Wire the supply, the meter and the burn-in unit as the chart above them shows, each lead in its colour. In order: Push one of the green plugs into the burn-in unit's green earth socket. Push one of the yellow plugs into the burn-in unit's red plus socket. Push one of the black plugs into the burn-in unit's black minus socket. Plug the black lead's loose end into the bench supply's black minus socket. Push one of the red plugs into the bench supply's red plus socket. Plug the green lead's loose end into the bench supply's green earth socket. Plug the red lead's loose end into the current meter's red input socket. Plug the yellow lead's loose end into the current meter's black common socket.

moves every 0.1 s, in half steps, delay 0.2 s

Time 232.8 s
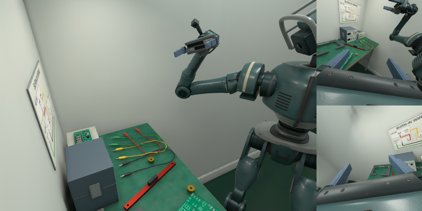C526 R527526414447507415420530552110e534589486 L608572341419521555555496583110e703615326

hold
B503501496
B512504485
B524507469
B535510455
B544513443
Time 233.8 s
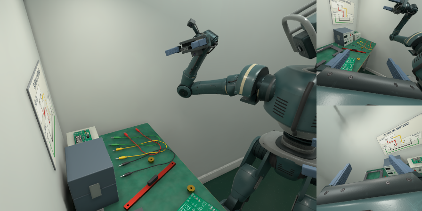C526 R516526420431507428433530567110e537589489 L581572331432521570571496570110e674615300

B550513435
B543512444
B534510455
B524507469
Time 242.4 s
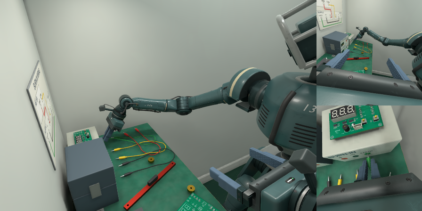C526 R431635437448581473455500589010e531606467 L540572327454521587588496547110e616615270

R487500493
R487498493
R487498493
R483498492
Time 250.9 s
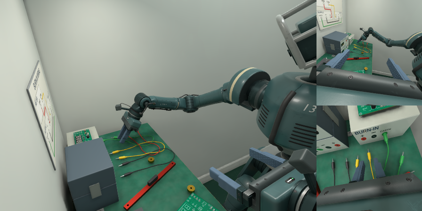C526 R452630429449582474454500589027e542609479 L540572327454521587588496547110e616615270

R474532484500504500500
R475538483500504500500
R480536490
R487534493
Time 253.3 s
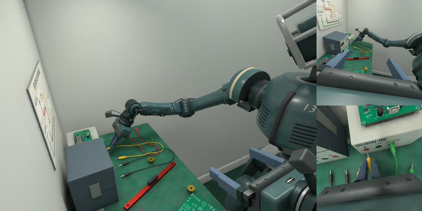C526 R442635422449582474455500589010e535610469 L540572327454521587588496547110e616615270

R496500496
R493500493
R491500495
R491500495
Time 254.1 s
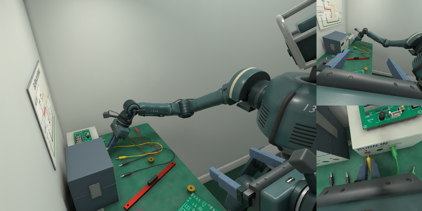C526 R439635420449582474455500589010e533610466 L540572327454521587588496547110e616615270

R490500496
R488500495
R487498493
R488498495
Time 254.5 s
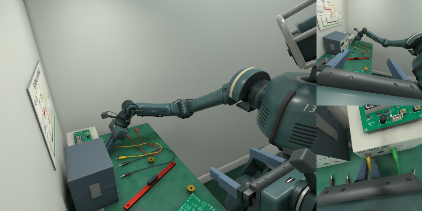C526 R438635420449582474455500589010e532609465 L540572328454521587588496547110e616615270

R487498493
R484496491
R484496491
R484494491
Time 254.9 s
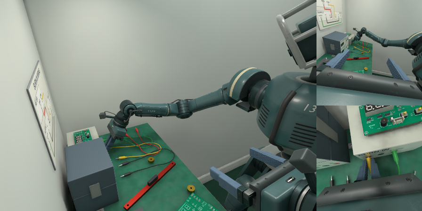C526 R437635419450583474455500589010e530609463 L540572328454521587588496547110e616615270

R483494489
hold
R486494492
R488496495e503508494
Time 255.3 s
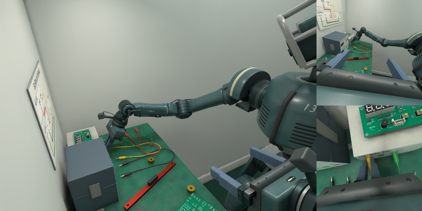C526 R436635419451584475455500589010e529608462 L540572328454521587588496547110e616615270

R491496495
R496498496
R499498499
R500500500
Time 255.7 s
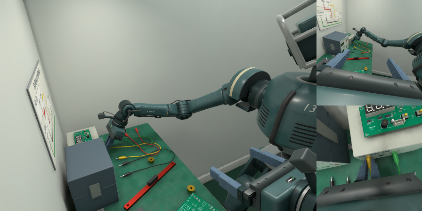C526 R436635419450583475455500589010e530609461 L540572328454521586588496547110e616615270

hold
R501500499
hold
hold
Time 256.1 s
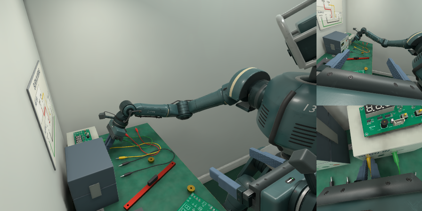C526 R436635419449582474455500589010e531609462 L540572327454521586588496547110e616615270

R500498500500498500513
hold
R500500500
R501498501
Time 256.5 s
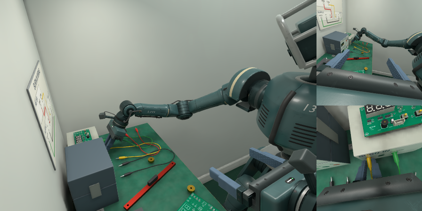C526 R436635419449582474454500589020e531609462 L540572327454521587588496547110e616615270

R506486503
R513472504500500500504
R534466493
R554468477
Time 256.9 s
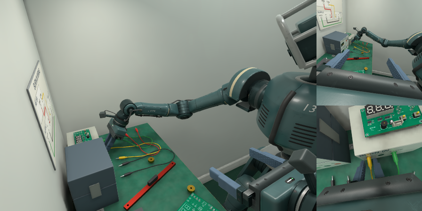C526 R437633419449582474454500589027e531609463 L540572327454521587588496547110e616615270

R569484458
R577500443
R581508436
R579508434499500499500
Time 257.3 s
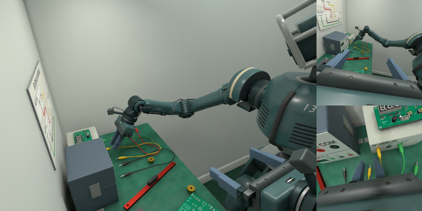C526 R449628412449582474454499589027e534610467 L540572327454521587588496547110e616615270

R575508439e512528484
R567506448
R551506460
R533504473
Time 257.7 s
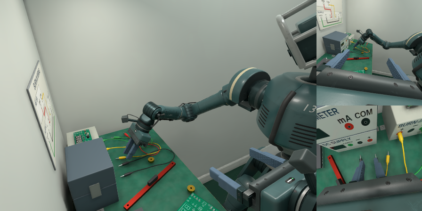C526 R466630399449582474454500589027e537615466 L540572327454521587588496547110e616615270

R516502485
hold
hold
hold
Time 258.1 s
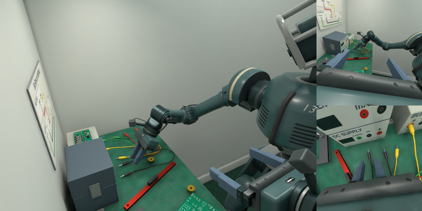C526 R472630394449582474454500589027e538618464 L540572327454521587588496547110e616615270

R490510496
R480522490
R474532484501500499500
R474538484
R481538488500502500500
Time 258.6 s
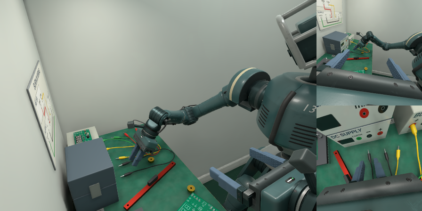C526 R470633393449582474454500589027e538619463 L540572327454521587588496547110e616615270

R487534493
R494530497
R497526497
R499518499
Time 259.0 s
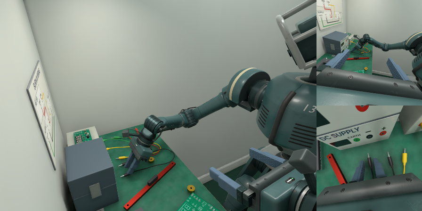C526 R465641390449582474455500589027e538621459 L540572327454521587588496547110e616615270

R500508500500500500473
hold
hold
R500502500
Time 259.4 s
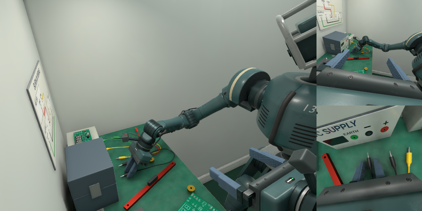C526 R465644390449582475455500589021e539621459 L540572327454521587588496547110e616615270

hold
hold
R499484501
R496464504
R493440507
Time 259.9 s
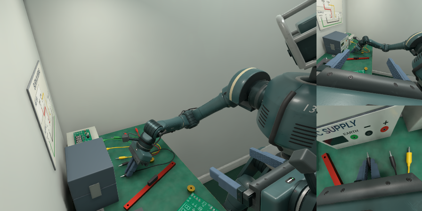C526 R465644390449582475455500589010e539621459 L540572327454521587588496547110e616615270

R493426510500498500500
R489416515
R484416523e476470497
R475422542
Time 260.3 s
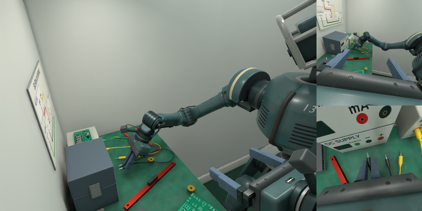C526 R464633392450582474455500589010e535617460 L540572327454521587588496547110e616615270

R463432561
R454446577
R450466584
R450496587
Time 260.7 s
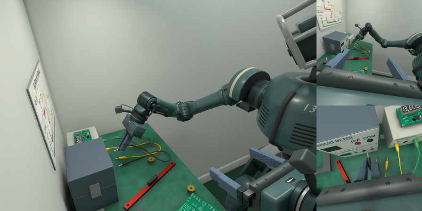C526 R459616400450582474454500589010e531610461 L540572327454521587588496547110e616615270

R448524586
R454548577
R463558564e516512515
R471556544
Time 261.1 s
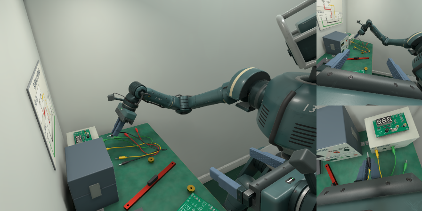C526 R448614419450583474454500589010e531605469 L540572327454521587588496547110e616615270

R478550526
R482546513
R485546508
R486540503
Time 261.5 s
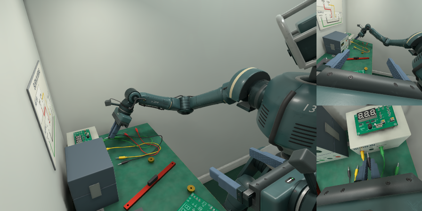C526 R441626429450582474454500589010e534607471 L540572327454521587588496547110e616615270

R489532500
R494518500
hold
hold
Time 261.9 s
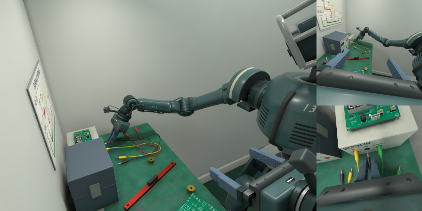C526 R438634430450582474454500589010e534609469 L540572327454521587588496547110e616615270

hold
R499500499
R494500497
R493500496
R490498496
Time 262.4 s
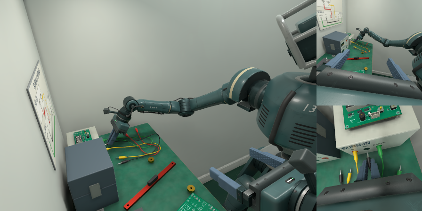C526 R438635430450582474454500589010e534609469 L540572327454521587588496547110e616615270

R490498496
R491500495
R490500493
R490500493
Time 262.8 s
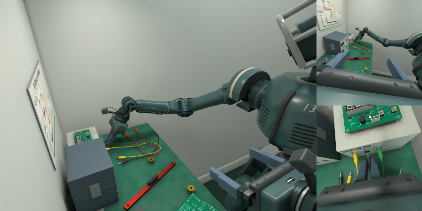C526 R436635430450582474454500589010e533608467 L540572327454521587588496547110e616615270

R490500496
R490500496
R487500493
R487500493
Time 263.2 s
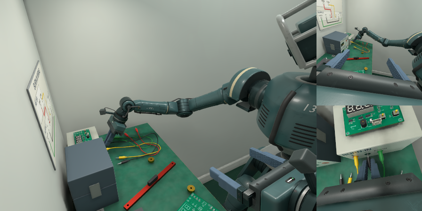C526 R434635429450583474454500589010e531608465 L540572328454521587588496547110e616615270

R487498493
R484498494
R481496491
R480496490
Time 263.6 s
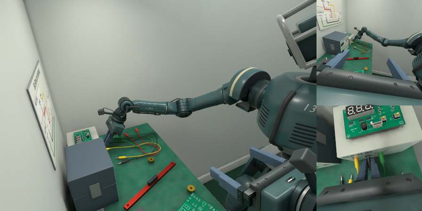C526 R433635428451583474454500589010e530607463 L540572328454521587588496547110e616615270

R478494488
R481494491
hold
R483494492
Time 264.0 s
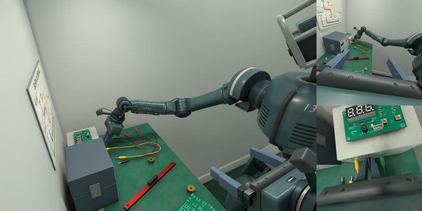C526 R432635427452584475454500589010e528606462 L540572328454521587588496547110e616615270

R487496493
R491496495
R494498497
R499498499
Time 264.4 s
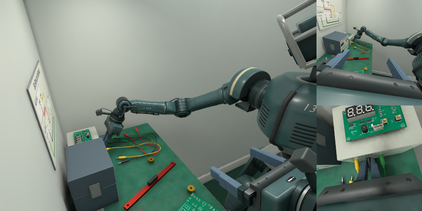C526 R432635427452584475454500589010e528606462 L540572328454521587588496547110e616615270

R500498500
R500498500
hold
hold
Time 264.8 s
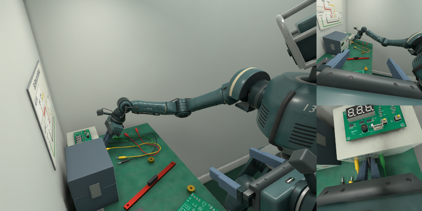C526 R432635427450583474454500589010e529607463 L539572327454521586588496547110e616615270

R501498501
hold
hold
R501498501500500500513
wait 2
R501500501
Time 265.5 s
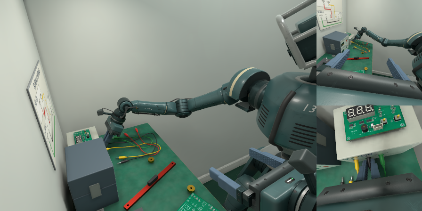C526 R432635427450583474454500589019e530607463 L540572327454521587588496547110e616615270

R506486503
R517470502500500500504
R542466493500502500500
R566472479500504500500e528518531
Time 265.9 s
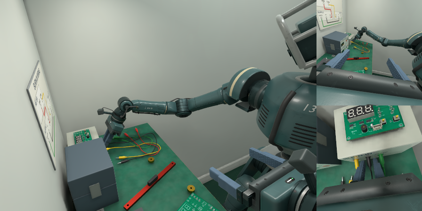C526 R433634428450583474454500589023e530607464 L540572327454521587588496547110e616615270

R583488463500504500500e535526530
R593502452501506499500e536528525
R593510449500506497500e533526517
R584510453
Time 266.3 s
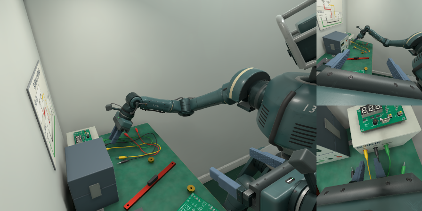C526 R445628423449582475456500590027e535610470 L540572327454521587588496547110e616615270

R564508463500504500500
R543506477
R522504488
hold
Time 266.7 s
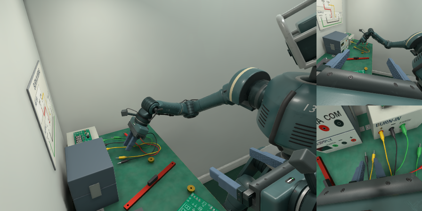C526 R464630413448582478460499592027e542615474 L540572327454521587588496547110e616615270

hold
hold
R488510495499500499491
R480522490
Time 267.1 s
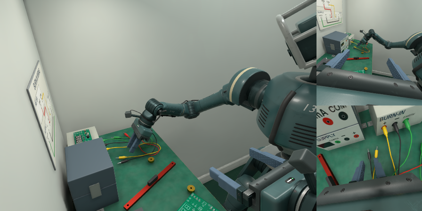C526 R466630412448583478460500592027e542615474 L540572327454521587588496547110e616615270

R474532487500502500500
R473536486
R478536488
R487534493
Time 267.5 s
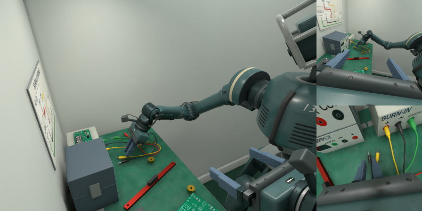C526 R461636410449583478461500592018e541616471 L540572327454521587588496547110e616615270

R494532497
R497528500
R499516499
R499506499500500500482
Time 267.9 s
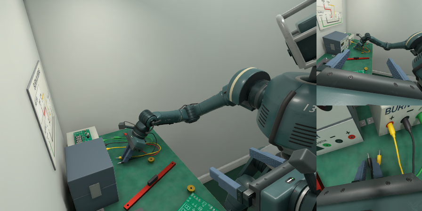C526 R458643409448583478461500592018e541618468 L540572327454521587588496547110e616615270

R500504500
hold
hold
hold
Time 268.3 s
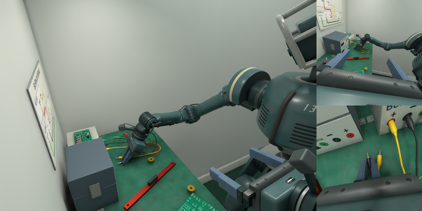C526 R458644409448583478461500592010e542619468 L540572327454521587588496547110e616615270

hold
R500488497501498499500
R501470493501496499500
R501444482500492500500
R502436472500490500500
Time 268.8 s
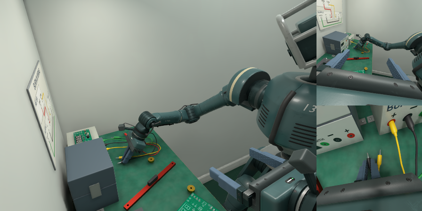C526 R458643408449583478460500592010e541619468 L540572328454521587588496547110e616615270

R505444453500492500500
R509466437
R503492440
R495514455
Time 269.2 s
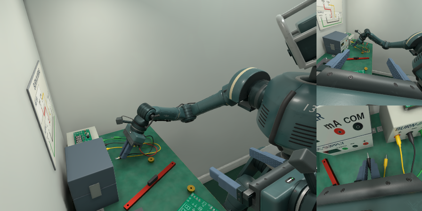C526 R459631400450583475455500589010e536615464 L540572328454521587588496547110e616615270

R490524472
R491524481
R493514490
Re503508494
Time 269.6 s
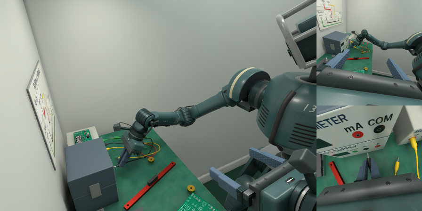C526 R458634392451583475455500589010e533616456 L540572327454521587588496547110e616615270

hold
hold
hold
hold
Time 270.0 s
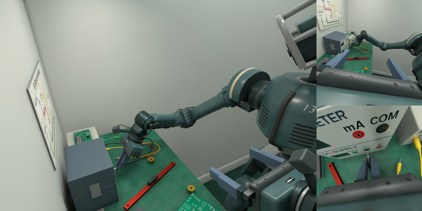C526 R458635391450583475455500589010e533617455 L540572327454521587588496547110e616615270

hold
hold
R496500499
R493500496
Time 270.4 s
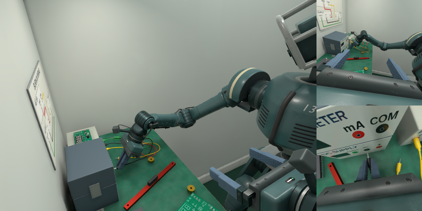C526 R457635391450583475455500589010e533617455 L540572327454521587588496547110e616615270

R491500495
R491500495
R491500495
R491500495
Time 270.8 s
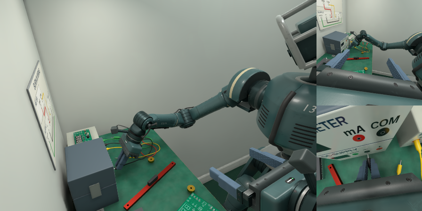C526 R456635390450583475455500589010e533617454 L540572327454521587588496547110e616615270

R490500496
R490500496
R488500495499500501500
R487500493
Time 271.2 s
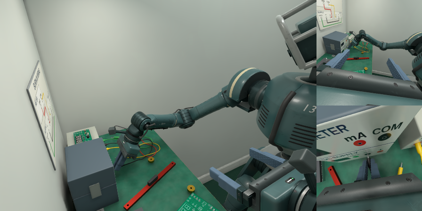C526 R454635389451583475455500589010e532616452 L540572327454521587588496547110e616615270

R487498493
R488498495
R486496492
R484496491
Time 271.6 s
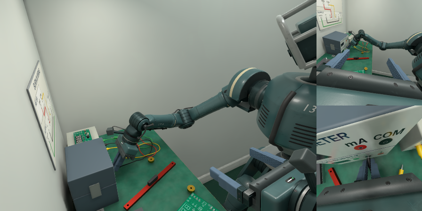C526 R453635388451584475455500589010e531616451 L540572328454521587588496547110e616615270

R481496491
R483494489
R483494489
hold
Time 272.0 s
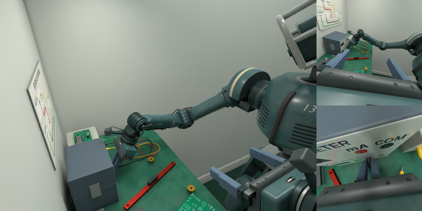C526 R452635388452584476455500589010e530615449 L540572328454521587588496547110e616615270

R486494492
R488494495
R493496496
R497496497
